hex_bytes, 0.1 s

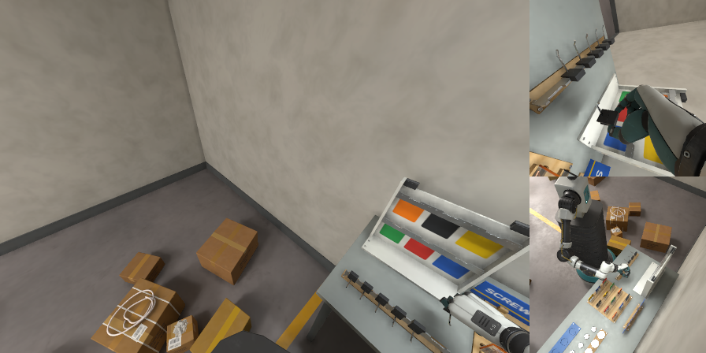R 562 628 189, 50 73 46, -67 0 74, 15, tips 15 26 124, 16 67 125, 6 45 63, -10 41 57, -22 41 52. Base. Camera 751, 0 60 80, 100 0 0

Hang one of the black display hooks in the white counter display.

6F8821867800800800FF87FF8137FB8067F27F880080080080480B7F4800800800800800800
